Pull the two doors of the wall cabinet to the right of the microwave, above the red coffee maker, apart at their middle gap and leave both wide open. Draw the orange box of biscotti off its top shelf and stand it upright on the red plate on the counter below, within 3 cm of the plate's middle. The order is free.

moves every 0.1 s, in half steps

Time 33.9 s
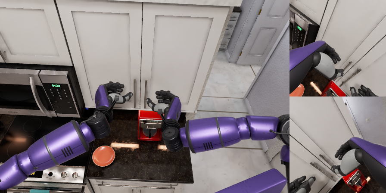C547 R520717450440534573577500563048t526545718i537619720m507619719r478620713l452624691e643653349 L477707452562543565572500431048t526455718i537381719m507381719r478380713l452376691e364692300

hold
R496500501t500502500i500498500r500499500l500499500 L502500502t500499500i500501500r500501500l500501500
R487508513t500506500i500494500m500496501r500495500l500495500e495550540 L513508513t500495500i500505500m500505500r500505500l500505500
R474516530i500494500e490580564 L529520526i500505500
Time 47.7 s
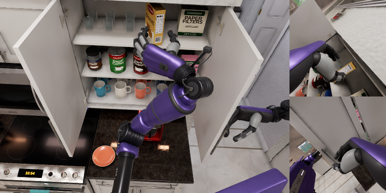C547 R619721392436534431427500568024t526557717i537607719m507607719r478608713l452612691e743672312 L518619461502497600600503499086t526474718i536362719m507362719r478361713l452357691e487723386

L501486539493498495500e499476496
L496492526
L496496511
hold
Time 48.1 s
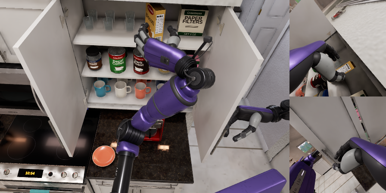C547 R619720392436534431427500568024t526557717i537607719m507607719r478608713l452612691e743673312 L518618467501500600600502499086t526474718i536362719m507362719r478361713l452357691e488717385

hold
hold
L498498519500500500500e490502502
L500498543e478490501
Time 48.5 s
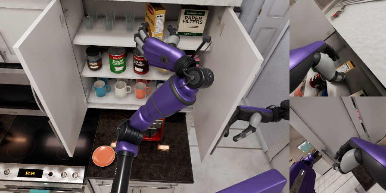C547 R619720392436534431427500568024t526557717i537607719m507607719r478608713l452612691e743673312 L518617470501500600600502499086t526474718i536362719m507362719r478361713l452357691e487717385

L494498575e488492501
L490500590498502498500e502500500
L489498580
L490498556
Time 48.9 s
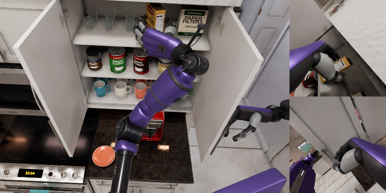C547 R619721392436534431427500568024t526557717i537607719m507607719r478608713l452612691e744672312 L516618488501501600600501499086t526474718i536362719m507362719r478361713l452357691e486713385

L489496533
L489498525
L492500518
R500498498 L495500513
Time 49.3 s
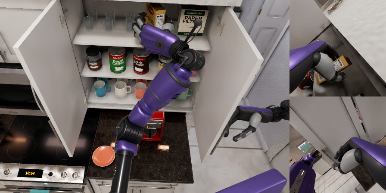C547 R618720392436534431427500568024t526557717i537607719m507607719r478608713l452612691e744672312 L515618494502501600600501498086t526474718i536362719m507362719r478361713l452357691e486713385

hold
L499496496
hold
hold
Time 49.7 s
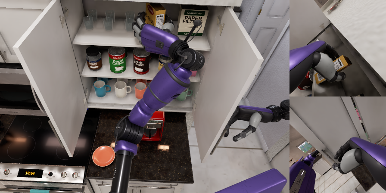C547 R618720392436534431427500568024t526557717i537607719m507607719r478608713l452612691e743672312 L515618494502501600600501498086t526474718i536362719m507362719r478361713l452357691e486714385

hold
hold
L501498496
hold
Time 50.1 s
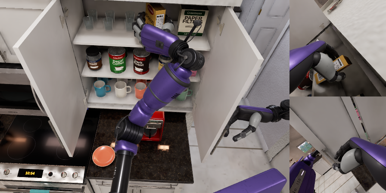C547 R619720392436534431427500568024t526557717i537607719m507607719r478608713l452612691e743672312 L515618494502501600600501498086t526474718i536362719m507362719r478361713l452357691e486714385

hold
hold
L501498496
hold
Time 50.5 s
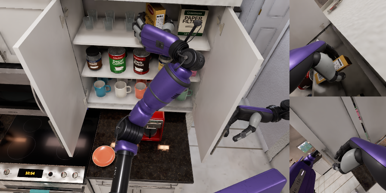C547 R618720392436534431427500568024t526557717i537607719m507607719r478608713l452612691e743672312 L515618494502501600600501498086t526474718i536362719m507362719r478361713l452357691e486714385

Lt500493500i500505500m500505500r500505500l500504500
hold
Lt500494500i500505500m500505500r500505500l500504500
Lt500496500i500505500m500505500r500505500l500505500
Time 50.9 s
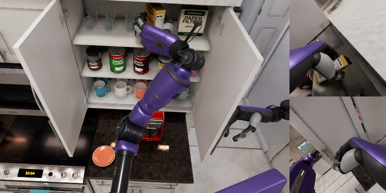C547 R618720392436534431427500568024t526557717i537607719m507607719r478608713l452612691e743672312 L515618494502501600600501498074t526467718i536367719m507367719r478367713l452362691e486714385

Lt500496500m500505500r500505500
Li500504500m500505500r500505500l500505500
Lt500496500i500504500m500504500r500505500l500505500
Lt500496500i500504500m500504500r500505500l500505500
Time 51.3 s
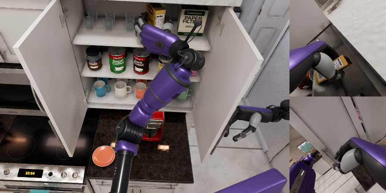C547 R619720392436534431427500568024t526557717i537607719m507607719r478608713l452612691e743672312 L515618494502501600600501498063t526463718i536373719m507374719r478374713l452369691e486714385

Lt500501500i500504500m500504500r500505500l500505500
Lt500502500i501504500m500504500r500505500l500505500
Li501504500m500504500r500505500l500505500
Li500504500m500504500r500505500l500505500
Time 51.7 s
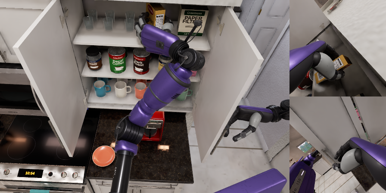C547 R618720392436534431427500568024t526557717i537607719m507607719r478608713l452612691e743672312 L515618494502501600600501498059t526464718i537378719m507379719r478380713l452375691e486714385

Li500504500m500504500r500505500l500505500
Li500504500m500504500r500505500l500505500
Li500504500m500499500r500505500l500505500
Li499500500r500501500l500505500
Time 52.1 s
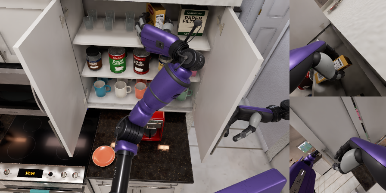C547 R618720392436534431427500568024t526557717i537607719m507607719r478608713l452612691e743672312 L515618494502501600600501498057t526465718i537382719m507381719r478385713l452382691e486714385

Lt500492499i500501500m500501500r500501500l500502500
Lt501487498i500503499m500504499
Lt501485497i500507498m500505499r500503499
Lt501489498r500504499
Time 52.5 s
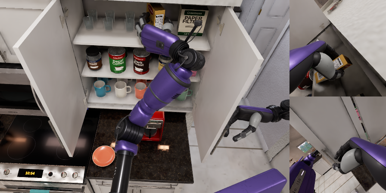C547 R619720392436534431427500568024t526557717i537607719m507607719r478608713l452612691e743672312 L515618494502501600600501498050t527458717i537382719m507382719r478385713l452383691e486714385

Lt500489499i500508499m500505499l500501500
Lr500504499
L499494494
L501488494
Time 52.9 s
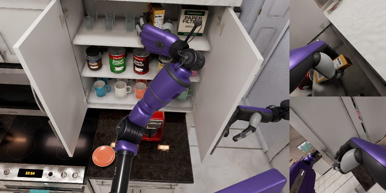C547 R618720392436534431427500568024t526557717i537607719m507607719r478608713l452612691e743672312 L515618494502501600600501498049t526458717i537384719m507383719r478386713l452384691e486714385

L501482487
L503478477
L505478460t502487498i499509498m500505499r500503499l500503500e502494498
L506478445e500494498
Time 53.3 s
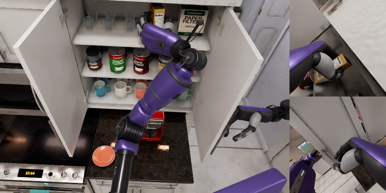C547 R619720392436534431427500568024t526557717i537607719m507607719r478608713l452612691e743672312 L516615489502500600600501498047t525458718i536384719m507385719r478387713l452386691e486712384

L508482428
L511486411
L510490399
L505492396500498500500e500508502
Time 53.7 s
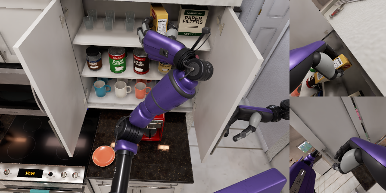C547 R619720392436534431427500568024t526557717i537607719m507607719r478608713l452612691e743672312 L518613471503500600600501497047t525458718i536385719m506385719r478388712l452387691e486712385

L501496403e494504501
L499498416500498500500e511516502
L502500436e537534502
L504498452500498500500e556544502
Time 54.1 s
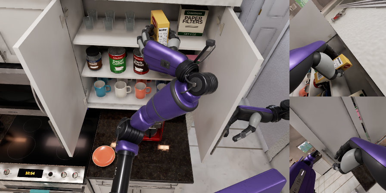C547 R618720392436534431427500568024t526557717i537607719m507607719r478608713l452612691e743672312 L518614455503500600600502497047t525458718i536385719m506385719r478388712l452387691e487713385

L505498468500496500500e543538500
hold
hold
hold
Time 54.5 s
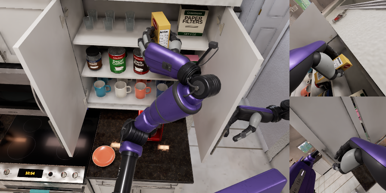C547 R618720392436534431427500568024t526557717i537607719m507607719r478608713l452612691e743672312 L519614453501500600600502499047t525458718i536385719m506385719r478388712l452387691e493716384

hold
hold
hold
L500494490
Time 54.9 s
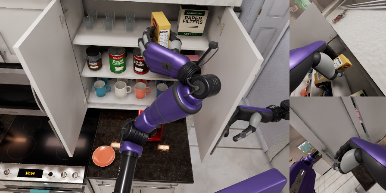C547 R619720392436534431427500568024t526557717i537607719m507607719r478608713l452612691e743672312 L519614453501500600600502499047t525458718i536385719m506385719r478388712l452387691e493716384

hold
hold
hold
L480518494502508500500e470544511
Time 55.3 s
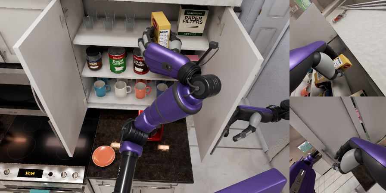C547 R619720392436534431427500568024t526557717i537607719m507607719r478608713l452612691e743672312 L519614452502500600600502498047t525458718i536385719m506385719r478388712l452387691e493715384

L461544490502518500500e447582518
L439570491502526502500e429620520
Re480504537 L426582492502530502500e419638514
L428592492500532500500e421646504
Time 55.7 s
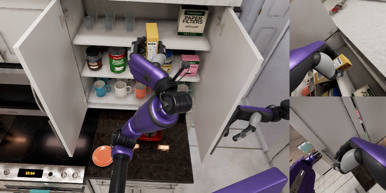C547 R618721392436535431427500568024t526557717i537607719m507607719r478608713l452612691e744671312 L507630451522499597597503478047t525458718i536385719m506385719r478388712l452387691e479734388

L437598492498532500500e424648492
L443588492500528500500e432642482
L443594494500524500500e438642471
L442598499498524498500t503486498e442642462
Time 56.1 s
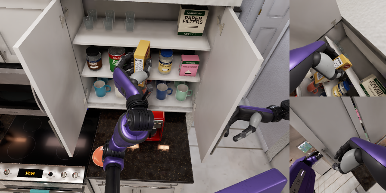C547 R619720392436534431427500568024t526557717i537607719m507607719r478608713l452612691e743672311 L497651450545498589589504455047t525458718i536385719m506385719r478388712l452387691e464764384

L447598500498524498500e444636453
L451598501498522498500e446632444
L455598500498518498500
L457598500496514499500
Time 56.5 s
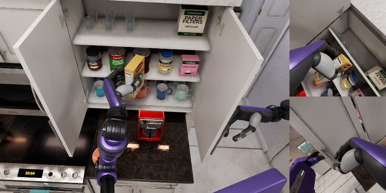C547 R618720392436534431427500568024t526557717i537607719m507607719r478608713l452612691e743672312 L487674450561499579579503439047t526458718i536384719m506385719r478388712l452387691e452791373

L458600497496514499500
L462600494498514498500e465616416
L461602492498514498500e465610409
L462602488498512498500
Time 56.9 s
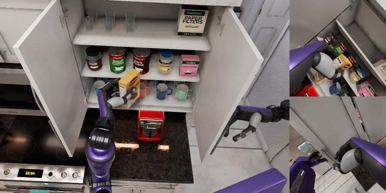C547 R618720392436534431427500568024t526557717i537607719m507607719r478608713l452612691e743672312 L480696449571499571571502429047t526458718i536384719m506385719r478388712l452387691e443814356

L466602485498512498500
L469602482498510498500
L471602482498508498500
L473602481498506498500
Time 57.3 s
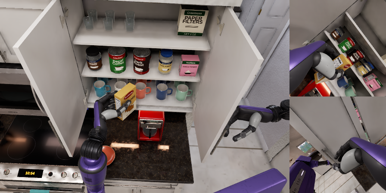C547 R618720392436534431427500568024t526557717i537607719m507607719r478608713l452612691e743672312 L474719445577499564564501423047t526458718i536384719m506385719r478388712l452387691e440834333

L474604483500504500500
L475604481500502500500
L475604481500502498500
L473602479
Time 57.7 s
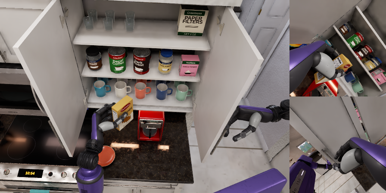C547 R619720392436534431427500568024t526557717i537607719m507607719r478608713l452612691e743672312 L469742442579498562562502421047t526458718i536384719m506385719r478388712l452387691e440848308

L471604482
L471604480500498498500
L471602480
L467602483500496498500
